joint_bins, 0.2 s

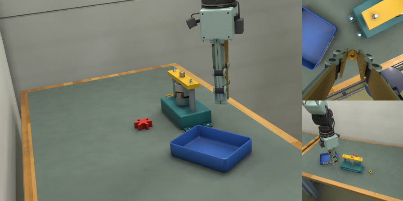R joints -7 36 113 -1 31 -137, 722 76 112, 0 -1 -100, -58 -81 1, 27. Torso joints 153. Camera 1197 1045 510, -25 -90 -35, -95 30 -10

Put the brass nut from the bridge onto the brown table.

125 138 133 128 114 157 25 128
